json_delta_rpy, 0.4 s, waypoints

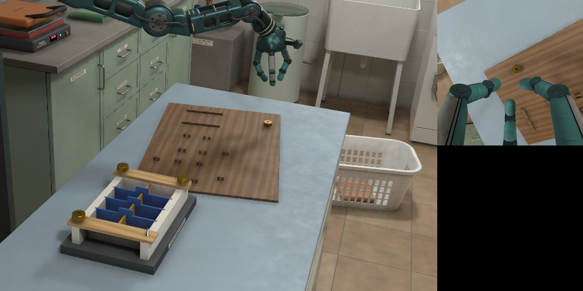R 750 149 170, 15 3 -99, -88 -44 -15, 35, tips 0 -26 153, 22 13 153, -22 13 153. Base. Camera 555 -1660 800, 2 90 -44, 100 1 8

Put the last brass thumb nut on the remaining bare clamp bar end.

{"arm": {"position": {"x": 0.1, "y": 0.2, "z": -99.4}, "thumb": {"thumb_x": 0.0, "thumb_y": 0.3, "thumb_z": -0.3}, "index": {"index_x": 0.1, "index_y": 0.0, "index_z": 0.2}, "middle": {"middle_x": -0.1, "middle_y": 0.0, "middle_z": 0.2}}, "base": {"forward": 0.2, "left": 0.0, "turn_left": 0.0}}
